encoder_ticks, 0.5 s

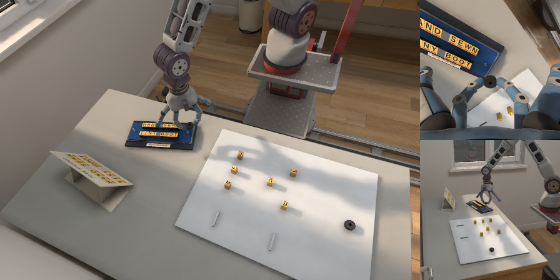R joints 28 28 115 0 38 -164, 724 -234 94, -1 0 -100, -72 69 1, 126, tips 18 -100 130, 18 103 128, -18 19 149, -18 -18 149. Torso joints 386. Camera 1184 109 758, -50 -29 -82, -39 92 -8
2370,2370,3352,2046,2477,180,126,18,-100,130,18,103,128,-18,19,149,-18,-18,149,386

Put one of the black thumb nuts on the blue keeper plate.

2393,2392,3344,2041,2460,169,126,18,-100,130,18,103,129,-18,7,145,-18,-6,145,386
